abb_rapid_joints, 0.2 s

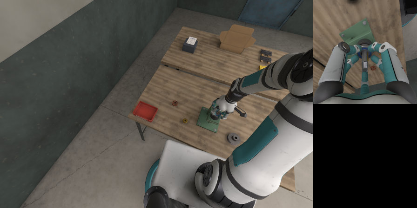R joints 5 21 127 0 32 -98, 467 -35 202, 0 0 -100, -6 100 0, 36, tips 0 -26 147, 25 -8 147, 15 21 147, -15 21 147, -24 -8 147. Torso joints 755. Camera 5 209 924, 47 16 -87, 33 -94 0
MoveAbsJ [5.0,20.8,127.5,-0.1,31.7,-98.5], vmax, fine, tool0;
g_MoveTo 36.0;
Set_thumb [0.0,-26.4,146.7];
Set_index [25.1,-8.4,146.7];
Set_middle [14.9,20.8,146.6];
Set_ring [-15.1,21.2,146.8];
Set_little [-23.7,-7.7,146.6];
Set_torso [754.5];

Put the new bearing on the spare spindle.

g_MoveTo 29.4;
Set_thumb [0.0,-21.8,144.7];
Set_index [19.6,-5.9,144.2];
Set_middle [11.3,15.8,144.1];
Set_ring [-11.1,16.0,144.3];
Set_little [-19.0,-6.2,144.0];
